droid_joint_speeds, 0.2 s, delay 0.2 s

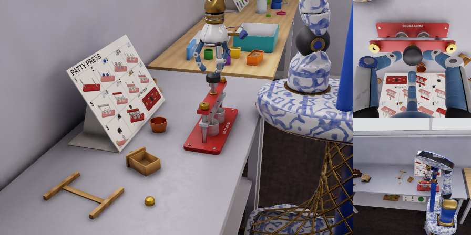R joints -20 4 16 116 -1 59 -23, 352 209 225, 0 0 -100, 50 87 0, 49, tips 0 -32 146, 29 16 146, -29 17 146. Torso joints 575. Base. Camera 59 1421 669, 30 -84 -45, -95 -32 -3

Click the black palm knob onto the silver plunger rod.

[0.05, -0.33, -0.05, -0.15, 0.13, 0.50, -0.15, 0.37, 0.000, -0.018, 0.002, 0.017, 0.009, 0.001, -0.016, 0.009, 0.001, 0.000, 0.000, 0.000, 0.00]
